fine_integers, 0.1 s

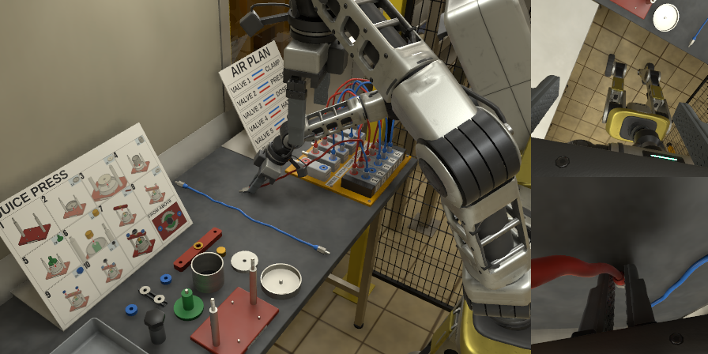R 637 -273 24, 48 14 -86, -28 96 0, 12. L 361 182 564, 0 0 -100, 0 -100 0, 110. Base. Camera 183 828 952, 28 -75 -60, -93 -36 0
63740,-27289,2401,-3738,25919,1010,1158,36075,18151,56350,31413,22,10,11000,0,0,0

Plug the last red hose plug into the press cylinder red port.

63589,-27403,4361,-3952,26057,954,0,36077,18153,56349,31413,21,4,11000,2,7,0
